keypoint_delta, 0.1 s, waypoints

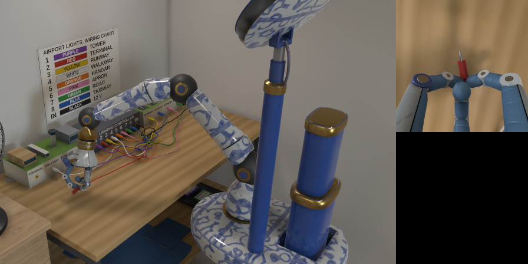R -368 929 1321, -14 95 -28, -55 16 82, 10, tips 0 -4 131, 11 9 131, 18 -11 95. Base. Camera 960, 2 46 89, 100 -4 0

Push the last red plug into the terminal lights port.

R472498481487502510501499495t500504497i498495498m500500500 B500500500
